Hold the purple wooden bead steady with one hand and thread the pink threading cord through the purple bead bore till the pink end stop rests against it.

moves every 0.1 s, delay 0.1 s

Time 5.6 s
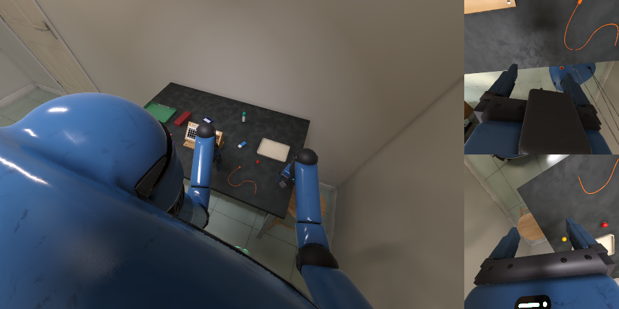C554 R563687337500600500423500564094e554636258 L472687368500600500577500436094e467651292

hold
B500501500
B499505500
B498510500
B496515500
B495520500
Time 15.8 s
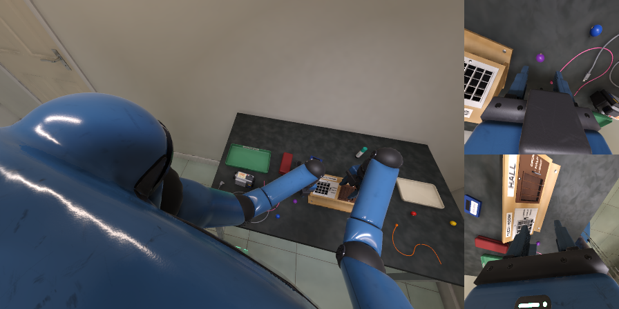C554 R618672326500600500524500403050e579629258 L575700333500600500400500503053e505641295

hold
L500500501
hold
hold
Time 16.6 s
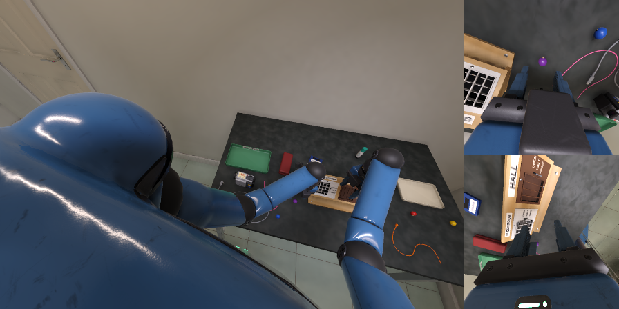C554 R619672326500600500525500403050e579629258 L576704331500600500400500501053e504642294

L501516490500495500500
L500512493500496500500
L500507496
L500502499
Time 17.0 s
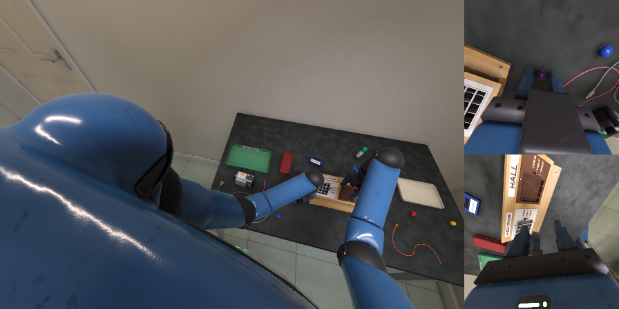C554 R619672326500600500525500403050e579629258 L575711327500600500400500494034e504642293

hold
hold
hold
L500501499
L500503498
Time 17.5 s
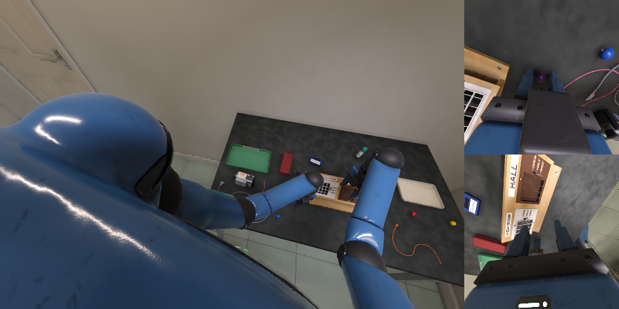C554 R619672326500600500525500403050e579629258 L576711327500600500400500494034e504642293

L500504498
L499504498
L500503497
L500504497
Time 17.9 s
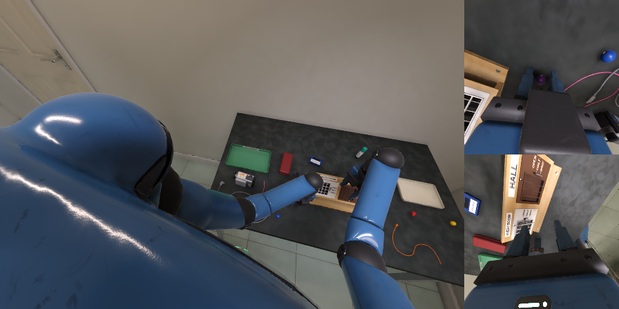C554 R619672326500600500525500403050e579629258 L576713327500600500400500494034e504642293

L500500500
hold
hold
hold
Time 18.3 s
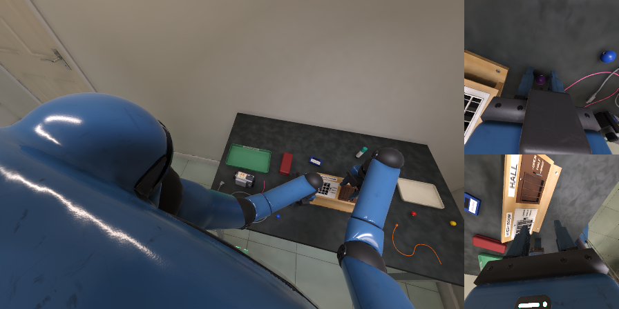C554 R619672326500600500525500403050e579629258 L576712327500600500400500494034e504642293

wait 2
L500499500500500500467
hold
L500500499
hold
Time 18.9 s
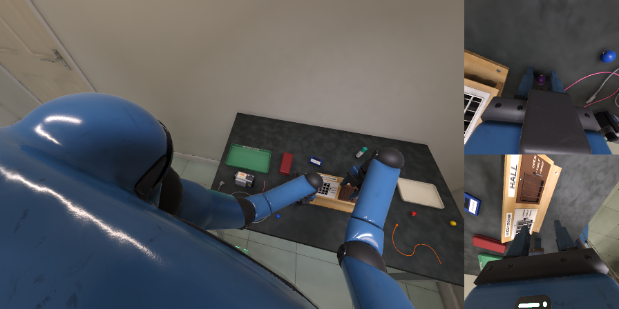C554 R619672326500600500525500403050e579629258 L576712327500600500400500494019e504642293

hold
hold
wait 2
R492499504500498500500 L501493498500499498500
R483499508500496500500 L504487494501498496500
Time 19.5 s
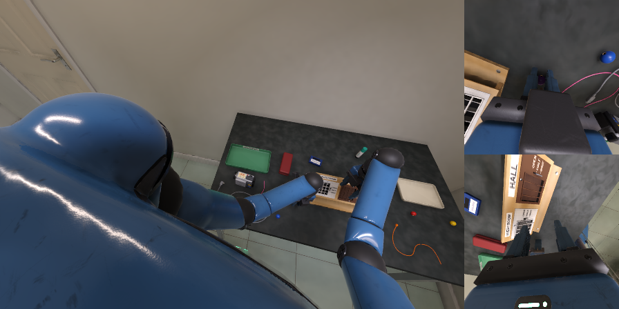C554 R618672326500600500525500403050e578629259 L576712326500600500400500494019e503643292

R474497515500493500500 L508485489501497493500
R466496522500490500500 L512486486502495489500
R461495527500489500500 L515489484503493485500
R459495529500489500495 L518492482503492481500
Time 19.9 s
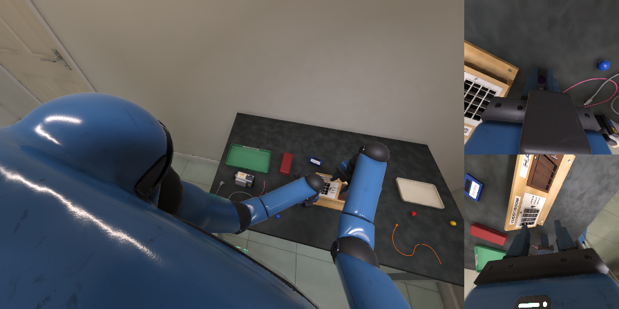C554 R606671334500600499537499407050e573627264 L580706322514599503402514488019e497646288

R458497529500489500500 L521495482504491479500
R458500527500489500488 L522496482504490478500
R458505521501489500500 L522496482505490478500
R457510516501488501483 L522496482506490479500
